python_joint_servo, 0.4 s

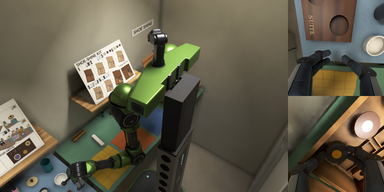R joints 74 37 51 -158 56 -37, 291 -844 890, -2 2 -100, -72 69 2, 49, tips 0 -32 145, 12 33 146, -12 34 146. L joints 64 -13 126 36 -95 118, 276 476 941, 0 5 -100, 99 -12 -1, 27, tips 0 23 145, 12 -21 146, -12 -22 147. Torso joints 693. Base. Camera -427 843 2240, 41 -64 -66, -84 -54 0
right.servo_j([1.295, 0.652, 0.899, -2.755, 0.981, -0.652])
right.gripper.move(0.049)
right.move_thumb(0.000, -0.032, 0.145)
right.move_index(0.012, 0.033, 0.146)
right.move_middle(-0.012, 0.034, 0.146)
left.servo_j([1.115, -0.221, 2.207, 0.637, -1.659, 2.054])
left.gripper.move(0.027)
left.move_thumb(0.000, 0.023, 0.145)
left.move_index(0.012, -0.021, 0.146)
left.move_middle(-0.012, -0.022, 0.147)
torso.move(0.693)
base.move(0.000, 0.000, 0.000)

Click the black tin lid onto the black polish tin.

right.servo_j([1.298, 0.644, 0.905, -2.749, 0.967, -0.640])
right.gripper.move(0.034)
right.move_thumb(0.000, -0.012, 0.140)
right.move_index(0.012, 0.014, 0.142)
right.move_middle(-0.012, 0.016, 0.142)
left.servo_j([1.114, -0.222, 2.208, 0.636, -1.659, 2.055])
left.move_thumb(0.000, 0.022, 0.145)
left.move_middle(-0.012, -0.021, 0.147)
